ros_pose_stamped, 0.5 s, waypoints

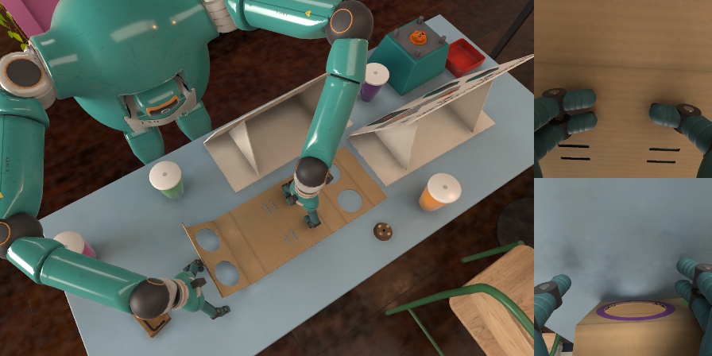R 597 -87 785, -2 43 -90, -100 -4 0, 102, tips 0 -60 146, 12 59 147, -12 59 147. L 522 208 762, 0 -5 -100, 100 5 0, 44, tips 0 31 129, 12 -30 130, -12 -30 130. Base. Camera 786 -31 1706, -38 20 -90, 48 88 -1
right_pose: {position: {x: 0.5969, y: -0.0865, z: 0.7851}, orientation: {x: -0.703, y: 0.676, z: 0.159, w: 0.151}}
right_gripper: {position: 0.1021}
right_thumb: {thumb_x: 0.0000, thumb_y: -0.0601, thumb_z: 0.1455}
right_index: {index_x: 0.0115, index_y: 0.0587, index_z: 0.1465}
right_middle: {middle_x: -0.0115, middle_y: 0.0594, middle_z: 0.1468}
left_pose: {position: {x: 0.5217, y: 0.2082, z: 0.7622}, orientation: {x: 0.688, y: 0.725, z: -0.016, w: 0.016}}
left_gripper: {position: 0.0445}
left_thumb: {thumb_x: 0.0000, thumb_y: 0.0313, thumb_z: 0.1293}
left_index: {index_x: 0.0115, index_y: -0.0303, index_z: 0.1297}
left_middle: {middle_x: -0.0115, middle_y: -0.0302, middle_z: 0.1304}
base: {forward: 0.0000, left: 0.0000, turn_left: 0.000}

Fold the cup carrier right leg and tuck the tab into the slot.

right_pose: {position: {x: 0.5934, y: -0.0323, z: 0.7849}, orientation: {x: -0.697, y: 0.696, z: 0.129, w: 0.113}}
right_gripper: {position: 0.1025}
right_thumb: {thumb_x: 0.0000, thumb_y: -0.0605, thumb_z: 0.1456}
right_index: {index_x: 0.0115, index_y: 0.0591, index_z: 0.1464}
right_middle: {middle_x: -0.0115, middle_y: 0.0598, middle_z: 0.1468}
left_pose: {position: {x: 0.5215, y: 0.2092, z: 0.7532}, orientation: {x: 0.688, y: 0.725, z: -0.017, w: 0.018}}
left_gripper: {position: 0.0476}
left_thumb: {thumb_x: 0.0000, thumb_y: 0.0333, thumb_z: 0.1308}
left_index: {index_x: 0.0115, index_y: -0.0314, index_z: 0.1345}
left_middle: {middle_x: -0.0115, middle_y: -0.0306, middle_z: 0.1316}
base: {forward: -0.0001, left: 0.0000, turn_left: 0.000}
